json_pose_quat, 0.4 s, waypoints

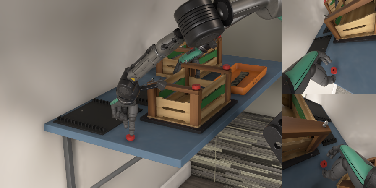R 553 -213 40, -1 0 -100, 82 57 -1, 46, tips 15 16 124, 24 78 125, 6 77 125, -10 40 66, -21 39 59. L 497 303 43, 0 0 -100, -69 73 -1, 45, tips 15 -17 124, 24 -77 125, 6 -77 125, -10 -40 66, -21 -39 59. Base. Camera -284 1435 667, 51 -79 -35, -84 -54 -3
{"right": {"position": [0.553, -0.213, 0.040], "rotation": [0.005, -0.465, -0.885, 0.002], "gripper": 0.046, "thumb": [0.015, 0.016, 0.124], "index": [0.024, 0.078, 0.125], "middle": [0.006, 0.077, 0.125], "ring": [-0.010, 0.040, 0.066], "little": [-0.021, 0.039, 0.059]}, "left": {"position": [0.497, 0.303, 0.043], "rotation": [0.001, -0.370, 0.929, -0.002], "gripper": 0.045, "thumb": [0.015, -0.017, 0.124], "index": [0.024, -0.077, 0.125], "middle": [0.006, -0.077, 0.125], "ring": [-0.010, -0.040, 0.066], "little": [-0.021, -0.039, 0.059]}, "base": [0.000, 0.000, 0.000]}

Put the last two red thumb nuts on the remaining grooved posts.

{"right": {"position": [0.553, -0.212, 0.015], "gripper": 0.017, "thumb": [0.015, 0.030, 0.124], "index": [0.024, 0.064, 0.125], "middle": [0.006, 0.063, 0.125], "little": [-0.022, 0.039, 0.060]}, "left": {"position": [0.497, 0.303, 0.017], "gripper": 0.022, "thumb": [0.015, -0.029, 0.124], "index": [0.024, -0.066, 0.125], "middle": [0.006, -0.065, 0.125], "ring": [-0.010, -0.040, 0.065]}}
